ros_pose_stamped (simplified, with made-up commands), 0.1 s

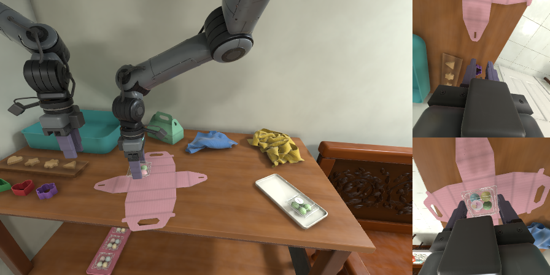R 278 102 66, 0 0 -100, 95 30 -1, 72. L 202 250 161, 0 0 -100, -97 -24 0, 25. Base. Camera -198 -188 474, 87 12 -48, 16 -99 4
right_pose: {position: {x: 0.2783, y: 0.1018, z: 0.0664}, orientation: {x: -0.590, y: -0.808, z: 0.003, w: 0.000}}
right_gripper: {position: 0.0715}
left_pose: {position: {x: 0.2022, y: 0.2500, z: 0.1611}, orientation: {x: 0.787, y: -0.617, z: -0.002, w: 0.001}}
left_gripper: {position: 0.0249}
base: {forward: 0.0000, left: 0.0000, turn_left: 0.000}

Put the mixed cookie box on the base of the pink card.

right_pose: {position: {x: 0.2792, y: 0.1013, z: 0.0614}, orientation: {x: -0.587, y: -0.809, z: -0.001, w: 0.001}}
right_gripper: {position: 0.0693}
left_pose: {position: {x: 0.2025, y: 0.2493, z: 0.1610}, orientation: {x: 0.787, y: -0.617, z: -0.002, w: 0.001}}
